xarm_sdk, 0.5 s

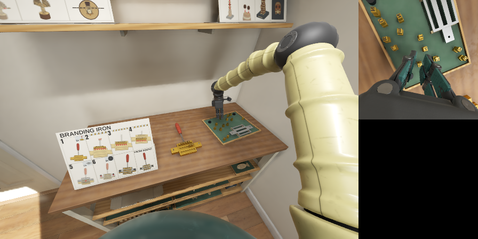R 884 -254 97, -6 -26 -96, -98 21 0, 19. Base. Camera 135 6 663, 77 6 -64, 7 -100 0
arm.set_servo_cartesian([884.0, -253.6, 97.4, 179.7, -15.3, -101.9])
arm.set_gripper_position(145)
base.move(0.0, 0.0, 0.0)

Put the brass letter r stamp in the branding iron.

arm.set_servo_cartesian([929.9, -289.9, 94.5, 179.9, -18.6, -142.7])
base.move(0.1, 0.0, 0.0)
